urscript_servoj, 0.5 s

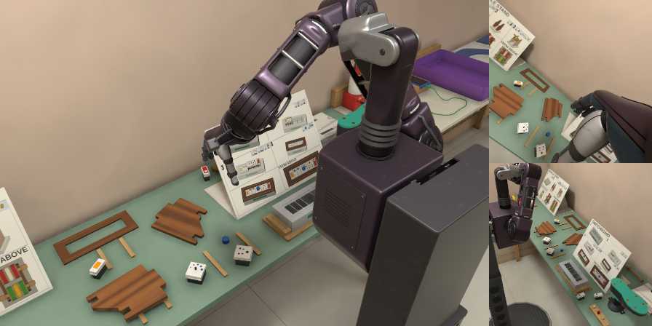R joints 154 -16 -87 100 -65 81 -65, 243 210 1220, 0 0 -100, 100 0 0, 81, tips 13 -10 103, 18 89 104, 3 90 105, -11 90 102, -24 88 86. Torso joints 703. Base. Camera -311 535 1713, 66 -45 -60, -58 -81 -2
servoj([2.6839, -0.2803, -1.5257, 1.7481, -1.1414, 1.4095, -1.1387])
rq_move(0)
set_thumb([0.013, -0.010, 0.103])
set_index([0.018, 0.089, 0.104])
set_middle([0.003, 0.090, 0.105])
set_ring([-0.011, 0.090, 0.102])
set_little([-0.024, 0.088, 0.086])
set_torso([0.703])
set_base([0.000, 0.000, 0.0000])

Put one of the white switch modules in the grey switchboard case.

servoj([2.6459, -0.2464, -1.5183, 1.7607, -1.1151, 1.3701, -1.0780])
